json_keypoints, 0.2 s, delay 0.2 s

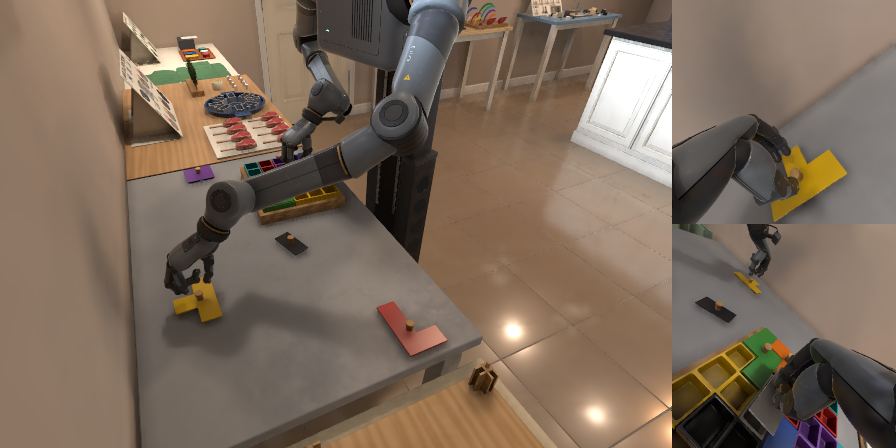R 225 -112 100, 3 -1 -100, 99 -12 3, 5, tips 16 35 122, 24 57 124, 6 57 124, -13 42 57. L 658 116 62, 0 -1 -100, -97 22 0, 31, tips 17 -23 123, 26 -71 125, 6 -71 125, -13 -40 67. Base. Camera 801 772 674, -50 -62 -61, -77 63 0
{"right": {"points": [221.9, -111.0, 219.8, 212.7, -110.6, 99.5, 237.5, -113.6, 100.2], "thumb": [16.4, 35.3, 122.4], "index": [24.4, 57.2, 124.1], "middle": [5.6, 56.6, 123.7], "ring": [-13.5, 41.9, 56.9]}, "left": {"points": [658.3, 116.7, 182.4, 633.3, 121.8, 62.4, 683.2, 110.4, 62.4], "thumb": [17.1, -23.2, 123.4], "index": [25.7, -71.0, 124.6], "middle": [5.6, -70.8, 124.6], "ring": [-13.1, -39.8, 66.6]}, "base": [0.0, 0.0, 0.000]}

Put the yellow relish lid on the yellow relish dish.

{"right": {"points": [218.8, -113.7, 211.6, 213.9, -113.2, 91.3, 233.8, -115.1, 92.2], "thumb": [18.2, 47.7, 118.4], "index": [23.5, 50.4, 122.0], "middle": [5.6, 51.2, 121.4], "ring": [-13.2, 41.1, 57.4]}, "left": {"points": [656.0, 118.1, 166.0, 633.4, 122.4, 46.0, 678.4, 112.5, 46.0], "thumb": [17.1, -26.7, 122.9], "index": [25.7, -69.0, 124.1], "middle": [5.6, -68.8, 124.1], "ring": [-13.1, -40.8, 66.1]}, "base": [0.0, 0.1, 0.000]}
